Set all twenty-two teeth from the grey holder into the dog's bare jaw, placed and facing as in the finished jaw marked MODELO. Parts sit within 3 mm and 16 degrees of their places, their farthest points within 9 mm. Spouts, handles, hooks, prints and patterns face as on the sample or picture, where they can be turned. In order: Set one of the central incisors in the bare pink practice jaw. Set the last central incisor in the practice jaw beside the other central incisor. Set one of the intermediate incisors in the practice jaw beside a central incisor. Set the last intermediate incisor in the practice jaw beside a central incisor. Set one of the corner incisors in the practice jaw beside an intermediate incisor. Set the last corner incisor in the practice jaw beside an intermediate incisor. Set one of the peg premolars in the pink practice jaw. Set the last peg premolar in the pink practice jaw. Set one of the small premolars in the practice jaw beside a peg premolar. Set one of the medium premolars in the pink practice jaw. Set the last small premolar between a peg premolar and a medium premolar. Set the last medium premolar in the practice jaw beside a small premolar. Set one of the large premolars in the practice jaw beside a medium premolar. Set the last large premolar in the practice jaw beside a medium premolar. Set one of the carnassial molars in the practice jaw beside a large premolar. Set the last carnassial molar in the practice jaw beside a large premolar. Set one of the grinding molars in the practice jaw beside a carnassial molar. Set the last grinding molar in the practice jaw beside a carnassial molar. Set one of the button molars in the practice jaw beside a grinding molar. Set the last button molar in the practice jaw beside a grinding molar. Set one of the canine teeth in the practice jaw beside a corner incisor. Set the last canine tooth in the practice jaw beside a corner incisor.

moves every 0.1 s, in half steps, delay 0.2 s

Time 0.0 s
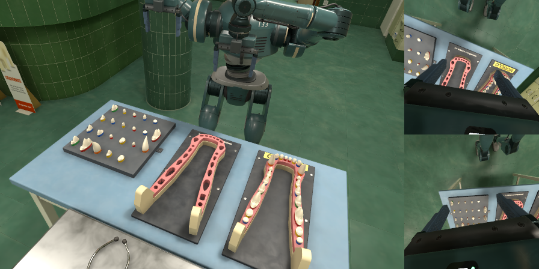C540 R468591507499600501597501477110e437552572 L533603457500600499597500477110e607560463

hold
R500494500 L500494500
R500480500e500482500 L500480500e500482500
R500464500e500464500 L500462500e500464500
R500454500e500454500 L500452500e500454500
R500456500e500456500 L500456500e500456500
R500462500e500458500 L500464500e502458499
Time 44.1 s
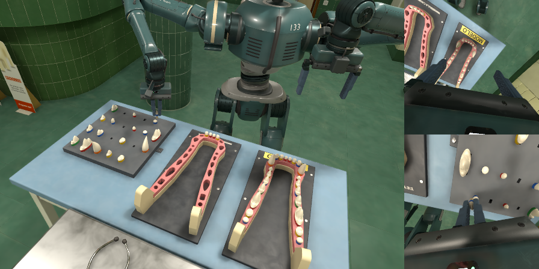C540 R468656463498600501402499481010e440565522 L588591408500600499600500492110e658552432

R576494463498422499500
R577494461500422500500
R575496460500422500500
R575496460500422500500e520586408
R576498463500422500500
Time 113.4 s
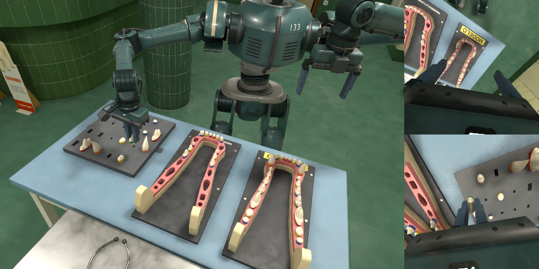C540 R456647415499600502411498546015e440596489 L588591408500600499600500492110e658552432

R604514472498504499500
R600516474498504499500
R593520476500504500500
R570520481500504500500
R542520489
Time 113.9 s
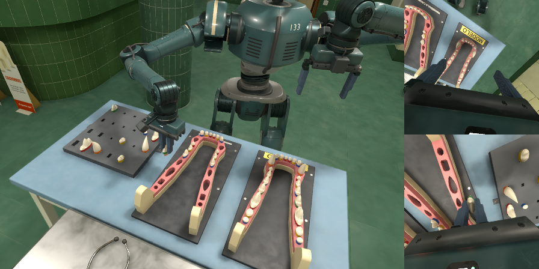C540 R484651407498600501413498549015e447605474 L588591408500600499600500492110e658552432

R518516495
R506508500
hold
hold
hold
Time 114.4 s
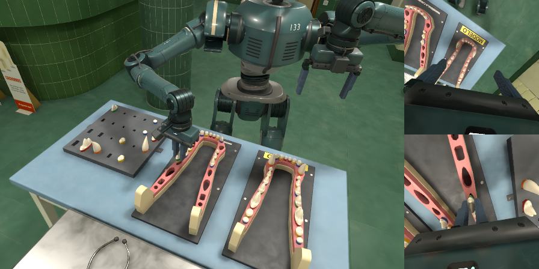C540 R492655405498600501414498551015e452609468 L588591408500600499600500492110e658552432

R498508499
R498518499
R500530500
R500532500
R500524500
hold
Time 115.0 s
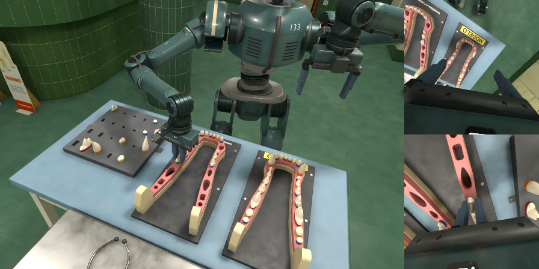C540 R492659405498600501414498551015e452610468 L588591408500600499600500492110e658552432

hold
R500508500
R500512500
hold
hold
R500506500
R500502500500500500516
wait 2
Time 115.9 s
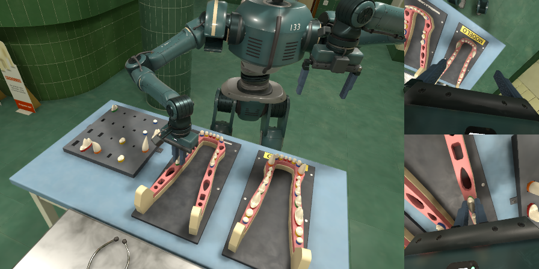C540 R492660405498600501414498550015e452611468 L588591408500600499600500492110e658552432

hold
R500496500
R500484500
R499470502
R491452511
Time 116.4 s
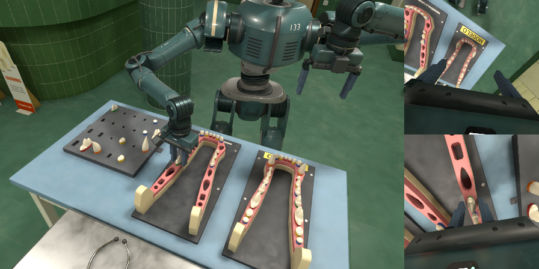C540 R492659405498600501414498550031e452610468 L588591408500600499600500492110e658552432

R477440523
R456446547501498498500
R439462566501496498500
R428478578500496500500
R424488580500496500500
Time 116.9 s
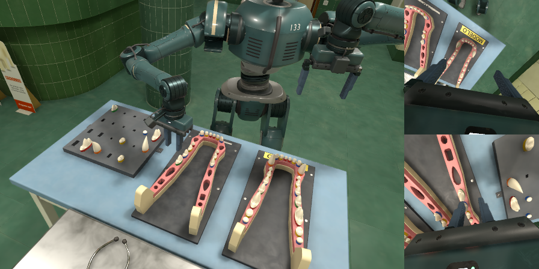C540 R485647412499600501413498550031e448605473 L588591408500600499600500492110e658552432

R424496580500494500500
R426500581
R426504581503496500500
R423506581503496500500
R423510581500494500500
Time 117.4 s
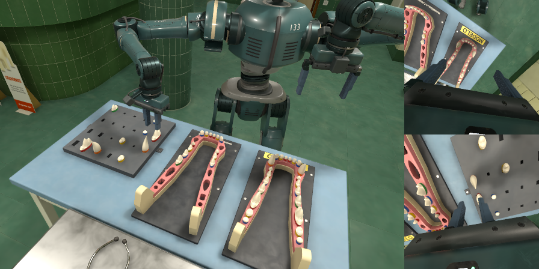C540 R465645434499600500411499546031e437589500 L588591408500600499600500492110e658552432

R423512581e518418582
R424514580500496500500e523432571
R426516578500496500500
R425520583502494501500
R426520581
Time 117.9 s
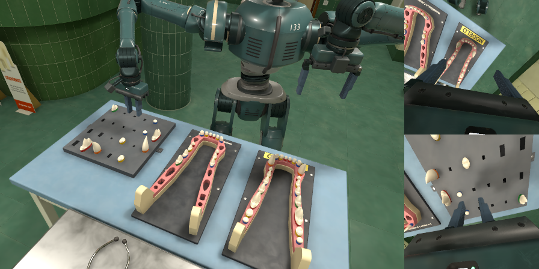C540 R445649455500600501409500542031e439567523 L588591408500600499600500492110e658552432

R426522578500496500500
R427526577500496500500
R432528574502496501500
R443528562502496501500
R459526544500496500500
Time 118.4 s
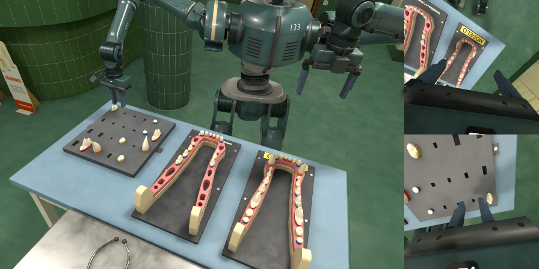C540 R426655477501600501408500539031e446557534 L588591408500600499600500492110e658552432

R477522523
R493512508
R499504502502500501500
hold
hold
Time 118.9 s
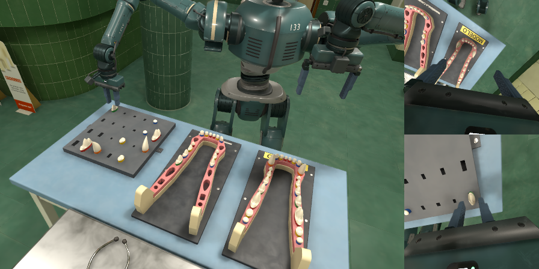C540 R418661485501600501407500537031e446557535 L588591408500600499600500492110e658552432

R500512500
R502524501
R502530501
R500530500
R498524499
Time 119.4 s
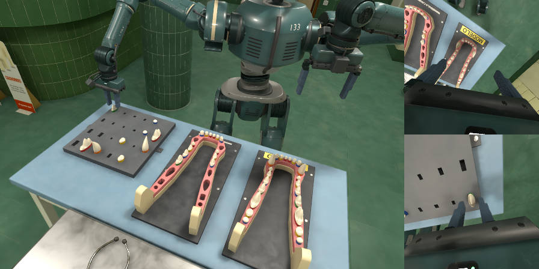C540 R419665485501600502407500537031e445559533 L588591408500600499600500492110e658552432

R500516500500500500469
R500508500
hold
hold
hold
